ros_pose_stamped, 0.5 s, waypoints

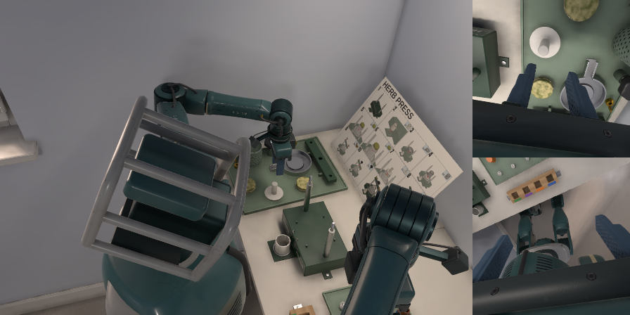R 326 -132 512, 0 0 -100, 0 -100 0, 110. L 291 495 125, 1 -1 -100, -12 99 -1, 40. Base. Camera 121 -436 1151, 3 69 -73, 100 -6 -1
right_pose: {position: {x: 0.3264, y: -0.1320, z: 0.5117}, orientation: {x: 1.000, y: 0.000, z: 0.000, w: 0.000}}
right_gripper: {position: 0.1100}
left_pose: {position: {x: 0.2909, y: 0.4949, z: 0.1245}, orientation: {x: -0.059, y: 0.998, z: -0.007, w: 0.006}}
left_gripper: {position: 0.0401}
base: {forward: 0.0000, left: 0.0000, turn_left: 0.000}

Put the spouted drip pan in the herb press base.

right_pose: {position: {x: 0.3266, y: -0.1320, z: 0.5115}, orientation: {x: 1.000, y: 0.000, z: 0.000, w: 0.000}}
left_pose: {position: {x: 0.2968, y: 0.5845, z: 0.1080}, orientation: {x: -0.113, y: 0.994, z: 0.000, w: 0.006}}
base: {forward: -0.0002, left: 0.0000, turn_left: 0.000}
